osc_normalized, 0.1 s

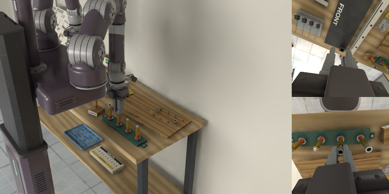R 290 1 852, 0 0 -100, -20 98 0, 16. L 320 421 982, 0 0 -100, 34 -94 0, 27. Base. Camera -435 -1180 1749, 51 69 -52, 80 -60 0

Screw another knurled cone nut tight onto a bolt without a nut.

[0.000, 0.000, 0.000, 0.004, -0.003, -0.153, 1.00, 0.000, 0.000, 0.000, 0.000, 0.000, 0.000, 0.43, 0.000, 0.000, 0.000]
